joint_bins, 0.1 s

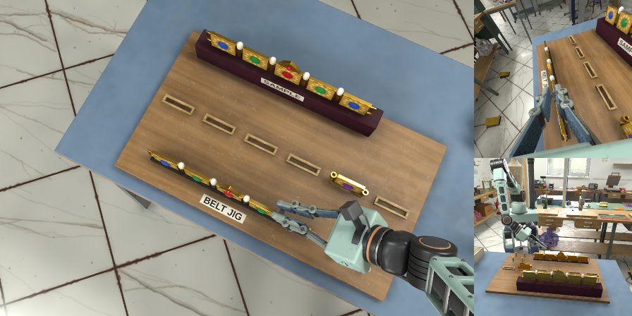R joints 25 46 16 110 70 44 36, 555 116 116, 27 75 -60, 94 -34 0, 11. Torso joints 436. Base. Camera 408 189 1039, 25 3 -97, 12 -99 0

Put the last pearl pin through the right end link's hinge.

128 130 128 128 129 127 126 1 128 128 128 128
